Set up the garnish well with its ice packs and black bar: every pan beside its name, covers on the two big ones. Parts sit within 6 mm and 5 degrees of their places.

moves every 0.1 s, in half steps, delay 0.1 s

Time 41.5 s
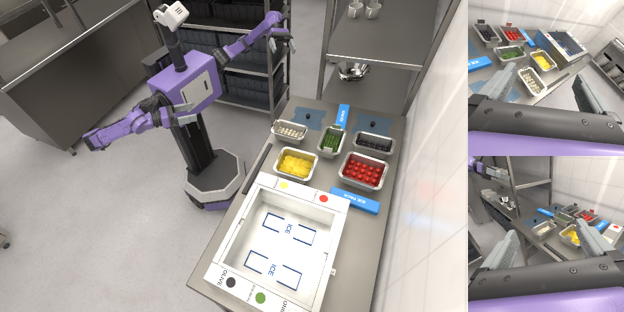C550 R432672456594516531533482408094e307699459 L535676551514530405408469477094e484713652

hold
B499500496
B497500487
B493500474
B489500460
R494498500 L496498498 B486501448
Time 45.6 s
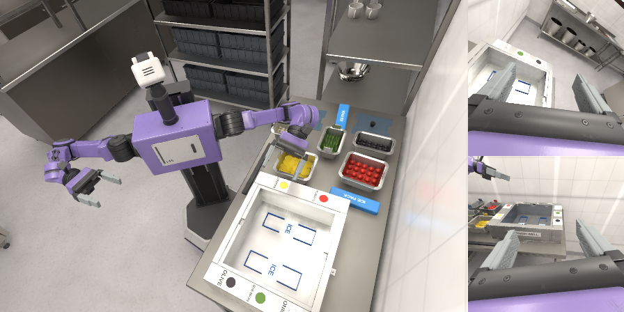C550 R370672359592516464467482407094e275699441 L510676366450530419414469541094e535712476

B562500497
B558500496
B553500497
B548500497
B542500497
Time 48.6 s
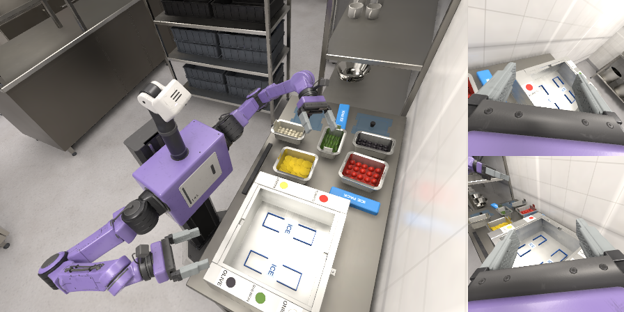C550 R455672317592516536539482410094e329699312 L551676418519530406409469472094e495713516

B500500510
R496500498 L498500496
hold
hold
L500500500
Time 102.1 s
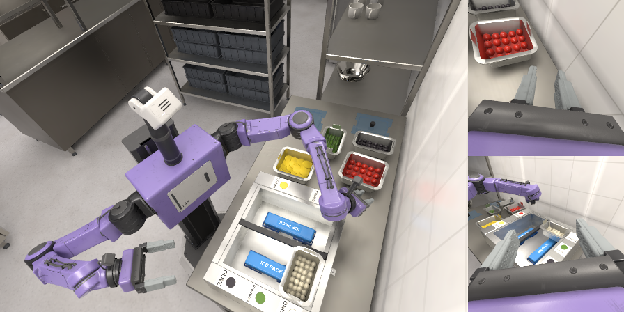C550 R433672308597516520523481404094e309699324 L591726377568558545555500416032e537686435

L598522606500460500500
L598522606500460498500
L592522600500462500500
L584522591498466500500
L569524577498472500500
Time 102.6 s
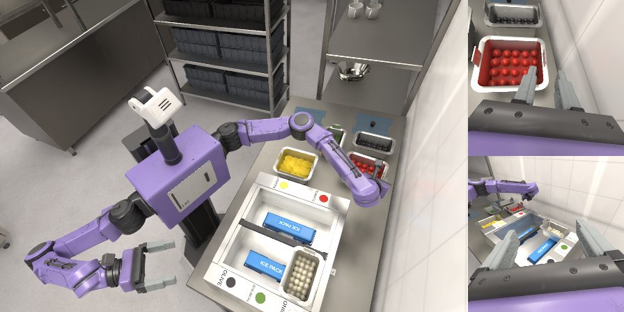C550 R433672308597516520523481404094e309699324 L611731399552558562576500435032e538691435

L555528561500478498500
L539526541500484498500
hold
L508508508
hold
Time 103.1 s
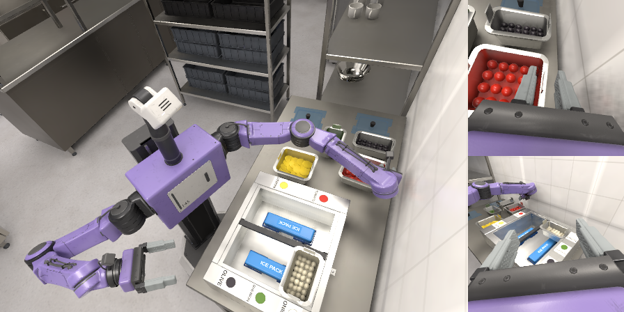C550 R434672308597516520523482404094e309699324 L621736410544558568584500446032e538694431

hold
hold
L504514502
L506528506
L506538508
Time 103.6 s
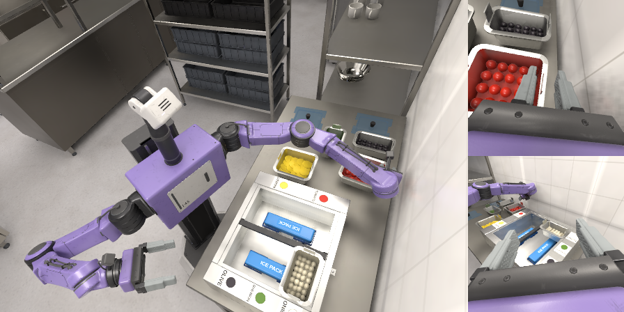C550 R433672308597516520523482404094e309699324 L621737410544558568584500446032e538695431

L504538508
L502536504
L500532502
L500526500
L500522500
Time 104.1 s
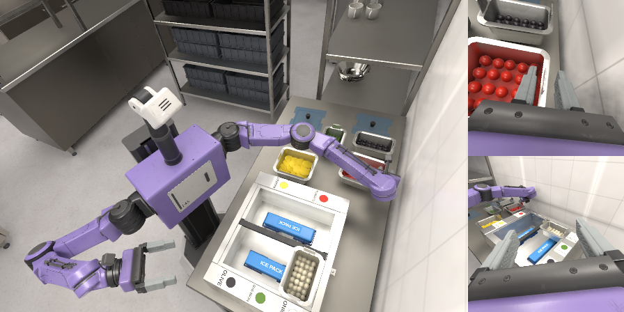C550 R433672308597516520523481404094e309699324 L622744411544558568584500446032e538699431

hold
L500508500
hold
hold
hold
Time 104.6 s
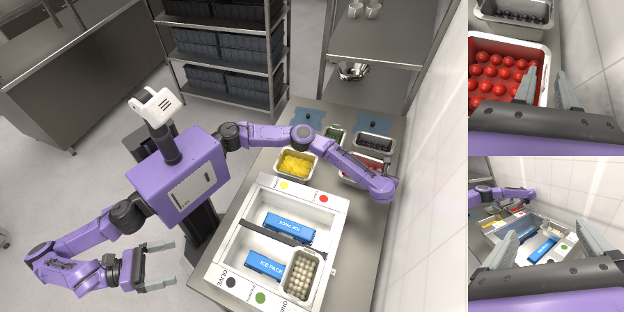C550 R433672308597516520523482404094e309699324 L622747411544558568584500446032e538700430

hold
hold
L500500502
hold
hold
L500500502
hold
hold
L500498500502500502468
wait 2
L500500500500500500500
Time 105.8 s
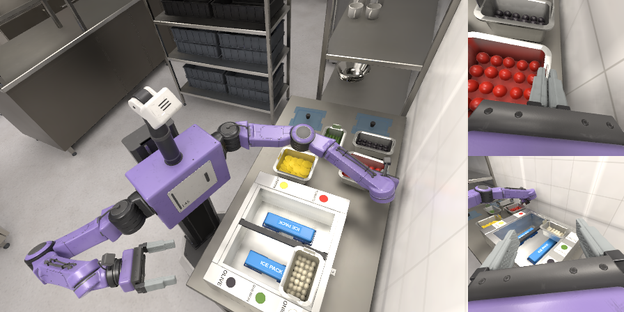C550 R433672308597516520523482404094e309699324 L622747411543558569584500446003e538700430

L498484498
L496454498500502500500
L486420488500508500500
L468396475502516500500
L443388457502524500500
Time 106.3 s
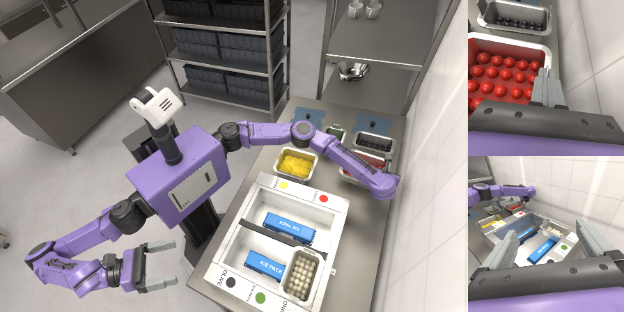C550 R434672308597516520523482404094e309699324 L620737410546558567582499443003e538694434

L425396441502532502500
L413406432502538502500e493452554
L409412428502542502500
L405416426502544502500
L403416424502544502500
